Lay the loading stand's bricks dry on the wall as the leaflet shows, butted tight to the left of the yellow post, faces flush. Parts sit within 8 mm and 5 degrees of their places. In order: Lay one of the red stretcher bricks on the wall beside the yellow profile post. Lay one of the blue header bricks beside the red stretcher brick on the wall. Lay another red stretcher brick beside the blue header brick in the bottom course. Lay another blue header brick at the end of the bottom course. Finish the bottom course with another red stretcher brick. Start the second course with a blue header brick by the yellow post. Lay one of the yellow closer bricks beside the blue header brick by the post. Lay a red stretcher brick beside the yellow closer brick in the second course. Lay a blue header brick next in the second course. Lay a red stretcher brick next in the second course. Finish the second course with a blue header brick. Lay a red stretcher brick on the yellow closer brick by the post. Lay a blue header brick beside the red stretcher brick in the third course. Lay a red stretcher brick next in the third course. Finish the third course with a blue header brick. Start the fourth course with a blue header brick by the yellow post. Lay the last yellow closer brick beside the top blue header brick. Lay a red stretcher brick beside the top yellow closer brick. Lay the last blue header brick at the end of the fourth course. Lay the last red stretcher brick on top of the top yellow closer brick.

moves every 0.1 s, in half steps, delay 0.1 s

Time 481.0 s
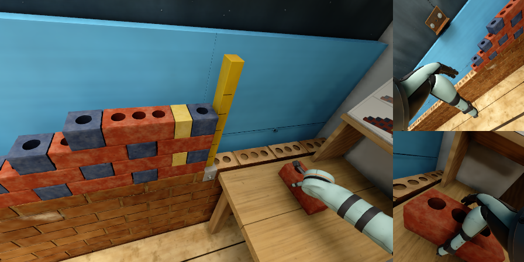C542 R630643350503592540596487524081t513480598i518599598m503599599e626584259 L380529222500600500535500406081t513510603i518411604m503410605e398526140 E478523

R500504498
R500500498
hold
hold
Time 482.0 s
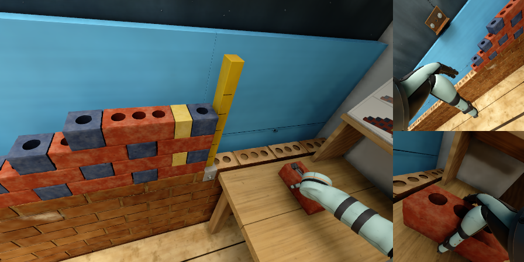C542 R630645350503592540596487524081t513483600i518601598m503594603e625585259 L380529222500600500535500407081t513510603i518411604m503410605e398526140 E478523

Rt500501501m500499500
Rt500499499i500498501m500497501
Rt500511502i500489504m500491501
Rt501528503i499481506m500486502
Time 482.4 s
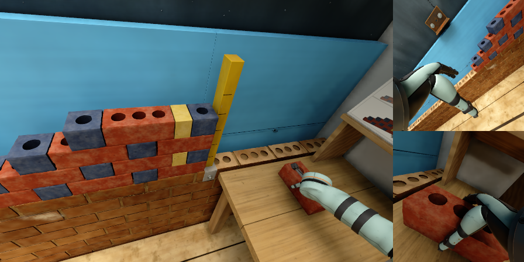C542 R630645350503592540596487524081t513485601i518599598m503593604e625585259 L380529222500600500535500407081t513510603i518411604m503410605e398526140 E478523

Rt501538502i499475506m500483502
Ri499477505m500483501
Rm500483501
hold
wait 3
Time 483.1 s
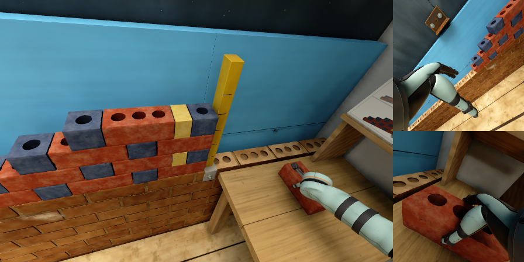C542 R630645350503592540596487524081t513495604i518592601m503589605e625585259 L380529222500600500535500407081t513510603i518411604m503410605e398526140 E478523

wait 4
R498498498
hold
R498496500
Rm501482501
R498494500
hold
R498492498
hold
R498490500
hold
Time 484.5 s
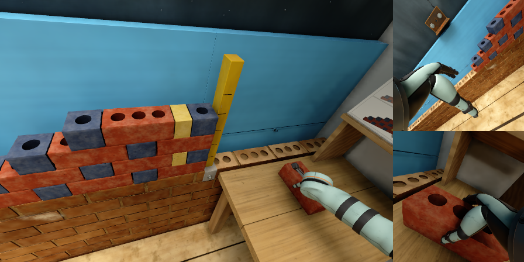C542 R630645350503592540596487524081t512496604i518592600m503589605e625585258 L380528221500600500535500406081t513510603i518411604m503410605e398526140 E478523

R498488498
hold
R498486500
hold
R498484498
hold
R500482498
R500482498498500500500
R498482498
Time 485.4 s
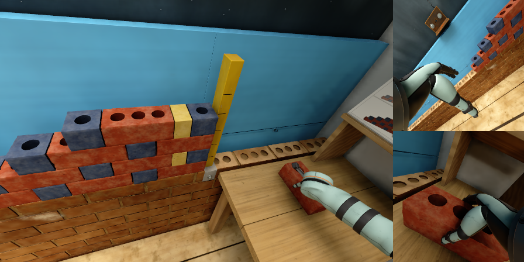C542 R629644350502592540596487524081t512496604i517592601m503589605e625584257 L380528221500600500535500406081t513510603i518411604m503410605e398526139 E478523

R498480498
hold
R498480496
hold
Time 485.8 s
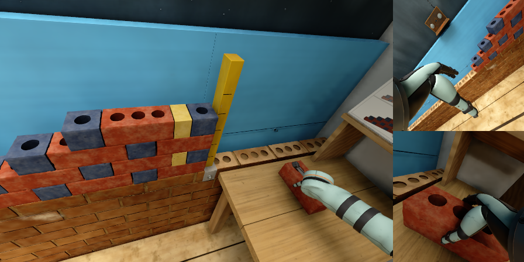C542 R629644350502592539596488524081t512496604i517592601m503589605e625584258 L380528221500600500535500406081t513510603i518411604m503410605e397526139 E478523

R500480494t501532499m501485501
R500478494
R498478496
R498480496
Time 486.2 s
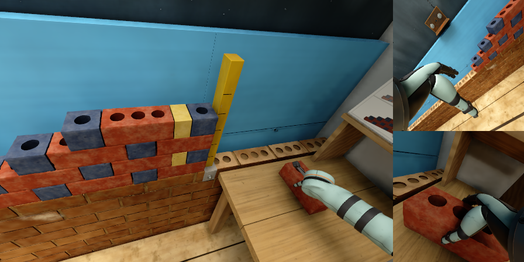C542 R629643350502592539596488524081t512496604i517591601m502589605e625584257 L380528221500600500535500406081t513510603i518411604m503410605e397526139 E478523

R498480496
R498478496
R498476494
R498478494
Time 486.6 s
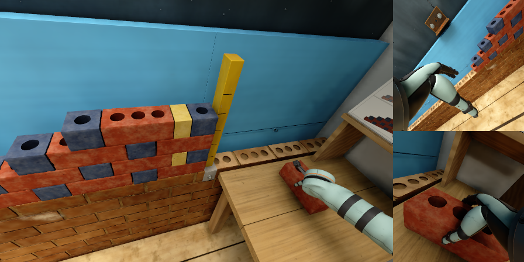C542 R629642350502592539596488524081t511496604i517591601m502589605e626583257 L380528221500600500535500406081t513510603i518411604m503410605e397526139 E478523

R498480496
R498480496
R498470494
hold
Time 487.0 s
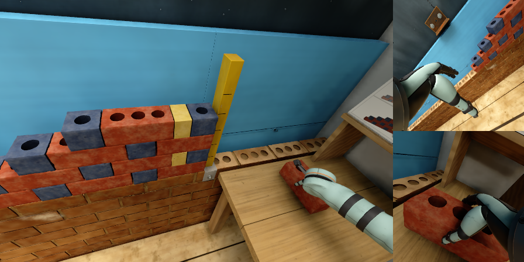C542 R629641350502592539596488524081t511496604i517591601m502589605e626583257 L380528221500600500535500406081t513510603i518411604m503410605e397526139 E478523

hold
hold
hold
hold
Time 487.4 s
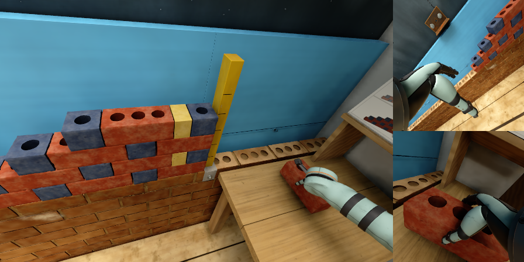C542 R629640350502592539596488524081t511496604i517591601m502589605e626582257 L380528221500600500535500406081t513510603i518411604m503410605e397526139 E478523

R498482494
R498480492
hold
hold
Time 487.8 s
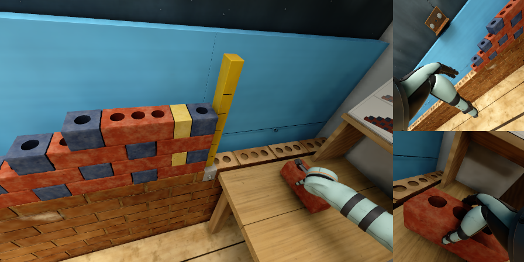C542 R629640349502592539596488524081t511496604i517591601m502589605e626582257 L380528221500600500535500406081t513510603i518411604m503410605e397526139 E478523

hold
R498480496
R496476496
R490468495
R484464493e502492506
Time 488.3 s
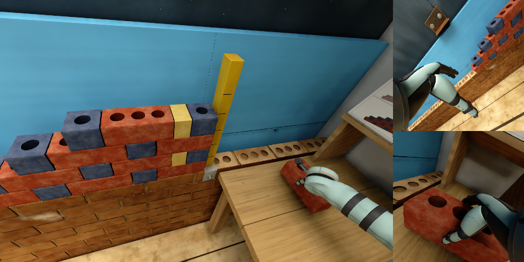C542 R629638349502592539596488524081t511496604i517591601m502589605e626582257 L380528221500600500535500406081t513510603i518411604m503410605e397526139 E478523

R476458493e500492508
R466454494e500494508
R454448495500498498500e501494510
R444444493500494498500e499496510
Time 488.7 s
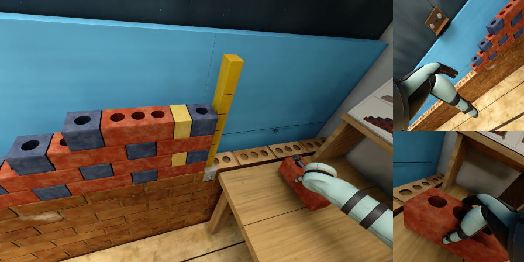C542 R623633348502592539596487524081t511496604i517591601m502590605e627580257 L380528221500600500535500406081t513510603i518411604m503410605e397526139 E478523

R431436492500488500500e499492510
R423432490500484500500e501490512
R415428491500480500500e501488516
R411426491500476500500e499484520
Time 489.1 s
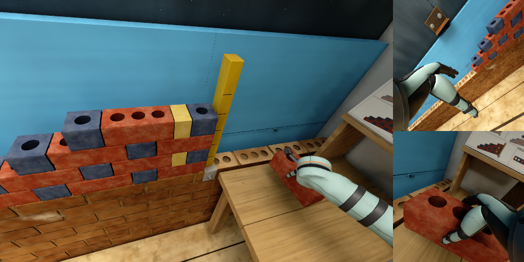C542 R608622347499592539594487533081t511496604i517591601m502590605e627579258 L380528221500600500535500406081t513510603i518411604m503410605e398526139 E478523

R411422491502472500500e499480522
R413422491502470500500e499478526
R415420491500468500500e498476530
R417418492500466500500e498470532
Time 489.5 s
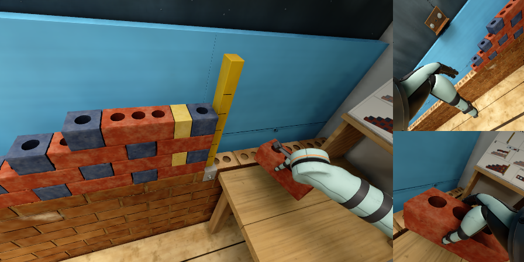C542 R589608345490591539585487552081t511496604i517591601m502590605e627576262 L380528221500600500535500406081t513510603i518411604m503410605e398526139 E478523

R421414492500464502500e498464532
R425408492500464502500e498460532
R431402492502464500500e496456532
R435398492502462500500e496456530
